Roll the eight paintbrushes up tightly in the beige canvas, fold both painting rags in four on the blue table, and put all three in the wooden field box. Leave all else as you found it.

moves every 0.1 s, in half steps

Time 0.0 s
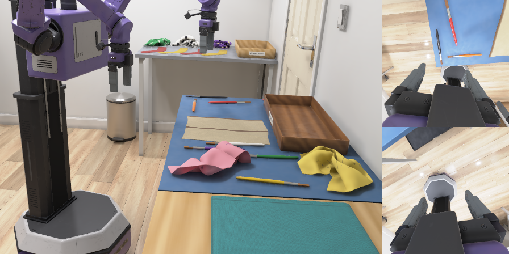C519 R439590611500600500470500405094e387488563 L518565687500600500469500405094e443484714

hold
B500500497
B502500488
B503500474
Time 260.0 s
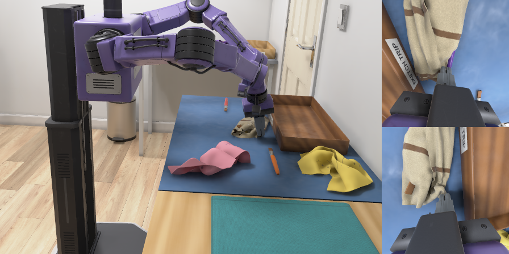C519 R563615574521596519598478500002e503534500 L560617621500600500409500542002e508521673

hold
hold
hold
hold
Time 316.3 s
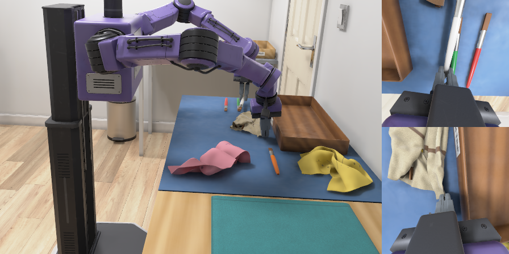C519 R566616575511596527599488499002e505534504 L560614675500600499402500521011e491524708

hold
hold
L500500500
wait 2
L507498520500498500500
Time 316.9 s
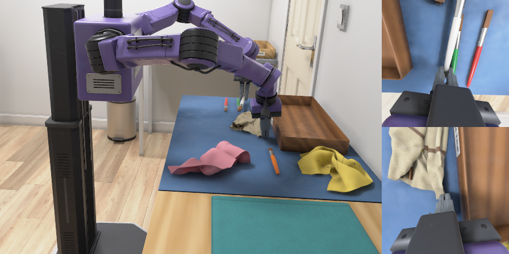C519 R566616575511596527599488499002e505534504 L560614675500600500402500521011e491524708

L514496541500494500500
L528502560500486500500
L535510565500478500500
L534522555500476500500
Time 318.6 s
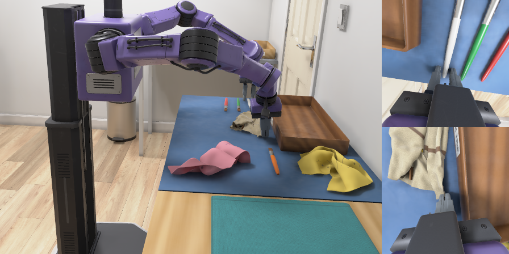C519 R566616575511596527599488499002e505534504 L568619689500600500400500505025e493529707

L496464480497504500500
L492450457496506498500
L489442435494508500503e492476499
L486444417494510500500
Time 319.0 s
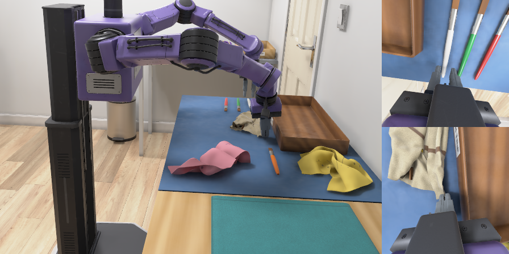C519 R566616575511596527599488499002e505534504 L567611683501600498400501508025e492525707

L482450407496510501500
L483458401496508501500
L483462398496508501500
L482466397496506501500
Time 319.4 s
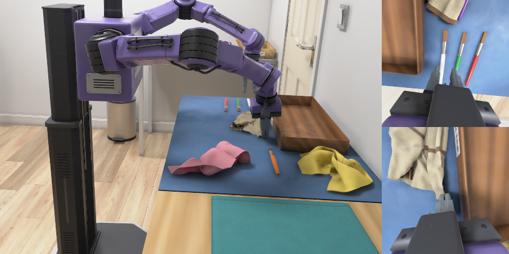C519 R566616575511596527599488499002e505534504 L564604667500600495401501513028e493520703

L483470395494506500500
L482476394494508500500e517482464
L483480395494508500503e519490464
L483486395494508500500
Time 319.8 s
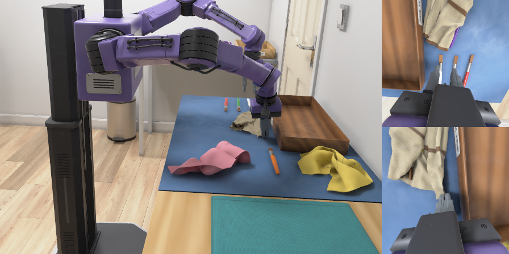C519 R566616575511596527599488499002e505534504 L561599649500600493401502517031e496516697

L486490408494508500500
L491496428494508500500
L493500456496506501500
L497502479
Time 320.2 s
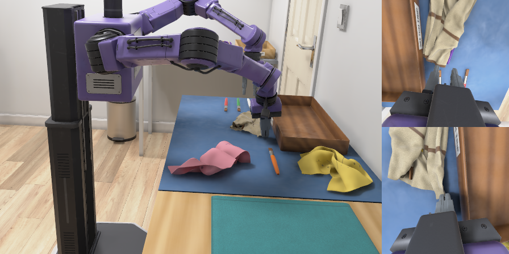C519 R566616575511596527599488499002e505534504 L560598636500600490402502521031e498515692

hold
hold
hold
L496504501502502499497
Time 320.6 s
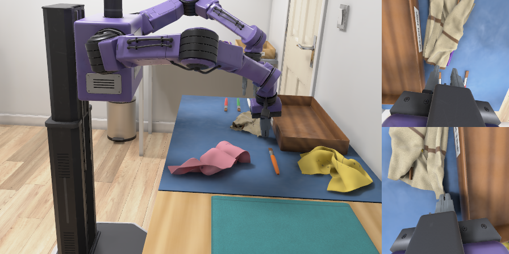C519 R566616575511596527599488499002e505534504 L560598635500599490402502522031e499516691

L491510502504504499495
L486524505509508498497
L484536506513510499497
L484544506513510499500
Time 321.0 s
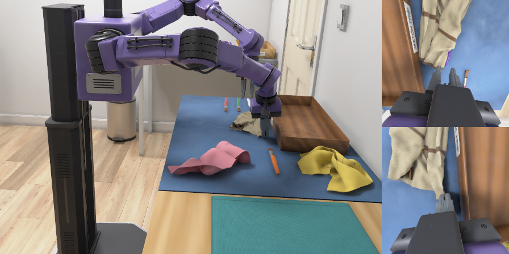C519 R566616575511596527599488499002e505534504 L558602636500600495403501526023e499516690

L487548506513510499500
L488550508
L491550508506506500500e511522498
L495550507
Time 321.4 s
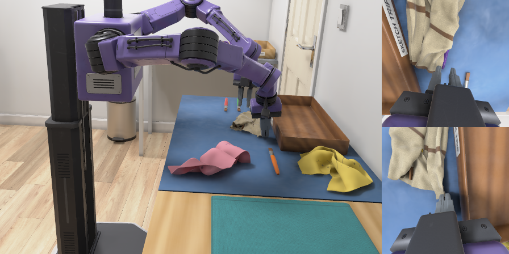C519 R566616575511596527599488499002e505534504 L556611637500600500405500530023e501517689

L498550504
L500542503
L501532502
L501520502
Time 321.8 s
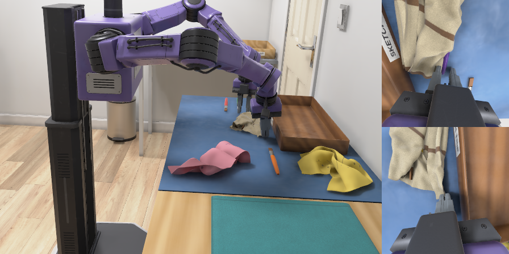C519 R566616575511596527599488499002e505534504 L556617637500600500405500531022e503521688

hold
hold
hold
hold
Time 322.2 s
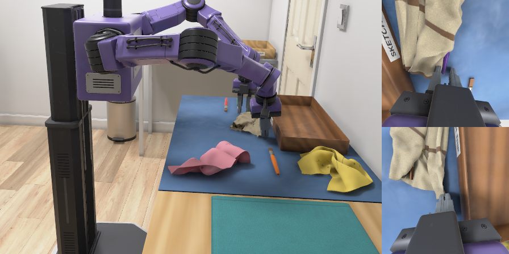C519 R566616575511596527599488499002e505534504 L556617637500600499405501531022e503522688

hold
hold
L498508501
L498506501501498502500
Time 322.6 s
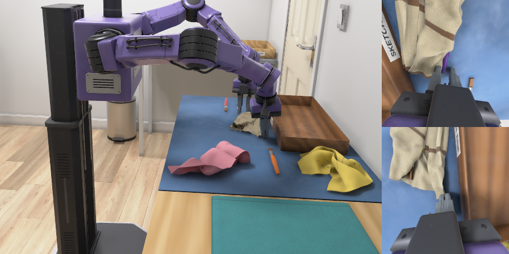C519 R566616575511596527599488499002e505534504 L556617637500600499405501531022e503522688

L495506497
L489506494501496502500
L475506487501494502500
L464506481501490502500
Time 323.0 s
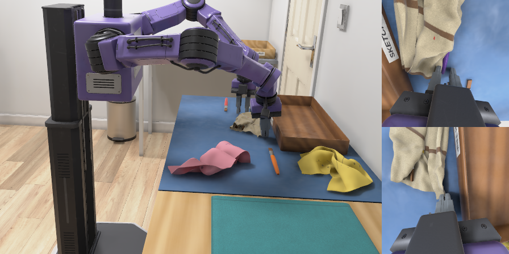C519 R566616575511596527599488499002e505534504 L554617636501600499404501528023e503521688

L453506477501490502500
L451506477501488502500
L448506479501490502500e495486497
L447506482501490502500
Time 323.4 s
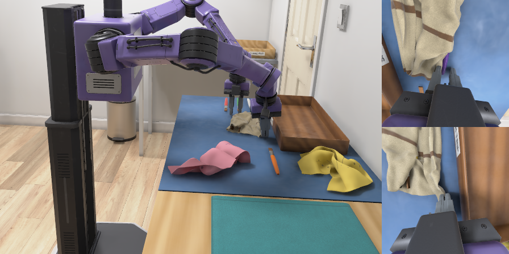C519 R566616575511596527599488499002e505534504 L546617632501600500402501522023e502517687

L446506483500490503500
L446506486500488503500
L444506488501488504500
L444506488503490503500
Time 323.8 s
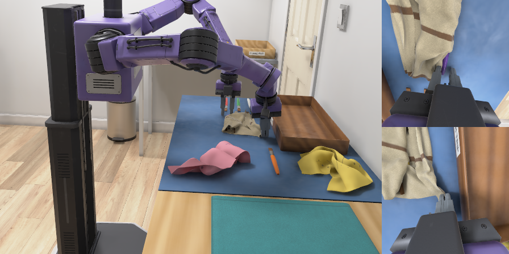C519 R566616575511596527599488499002e505534504 L538617629501600499401501515023e500514687

L444506490503490503500
L448506492500490503500
L455506494500490503500
L466506498500492503500e497496500
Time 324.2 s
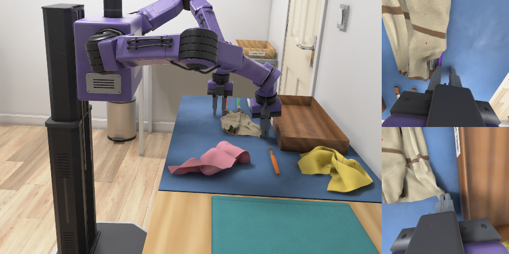C519 R566616575511596527599488499002e505534504 L531617628501600499401501510023e498510686

hold
L489508499
hold
hold
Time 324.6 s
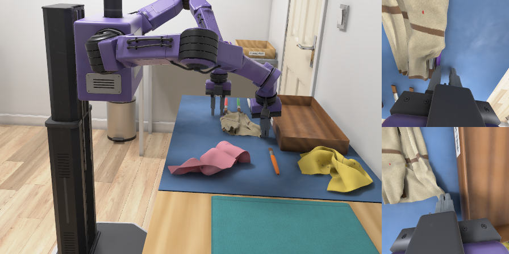C519 R566616575511596527599488499002e505534504 L529617628502600499400502508023e498509686

hold
hold
hold
R498498494501500502500 L497508500
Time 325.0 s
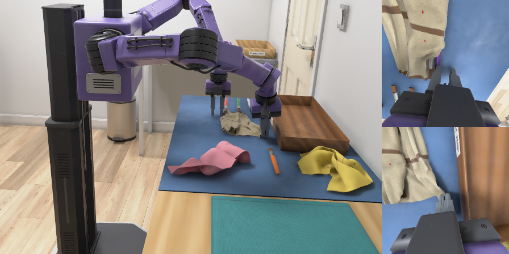C519 R566616575511596527599488499002e505534504 L529617628502600499400502508023e498509686

R494494490501502502500 L500508500
R486488481502506506500e486502475
R479486473501510507500e482496470 L499506498
R474484464502510509500
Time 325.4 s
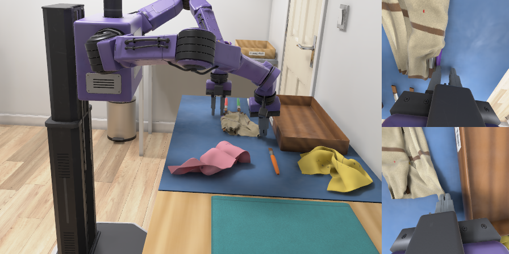C519 R564614573510596527600491497002e503534501 L529617628501600499400501508023e498509686

R473486460502510509500
R473486457502510509500
R473488457502510509500
R473490457502510509500
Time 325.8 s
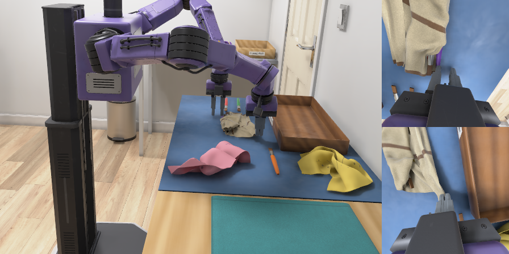C519 R559612565507596528599496490002e499533494 L529617628501600500400501508023e498509686

R473492457502510509500
R472494456502510509500
R472494456502508509500
R475496456502508509500
